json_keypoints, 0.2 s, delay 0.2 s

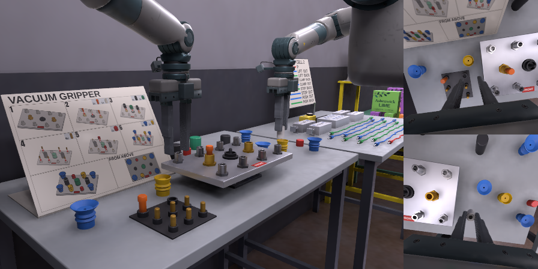R 434 -205 128, 0 -1 -100, 1 -100 1, 24. L 461 256 137, 0 0 -100, 0 -100 0, 42. Base. Camera -118 797 340, 66 -72 -21, -74 -68 0
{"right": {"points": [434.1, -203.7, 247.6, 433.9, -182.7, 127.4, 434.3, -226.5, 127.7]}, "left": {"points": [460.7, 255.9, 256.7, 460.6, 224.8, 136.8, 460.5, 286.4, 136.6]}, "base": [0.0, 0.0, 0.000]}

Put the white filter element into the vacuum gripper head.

{"right": {"points": [449.3, -93.6, 273.8, 449.3, -77.1, 153.8, 449.6, -110.7, 153.9]}, "left": {"points": [453.6, 354.7, 221.9, 453.3, 324.3, 101.8, 453.2, 385.8, 102.0]}}
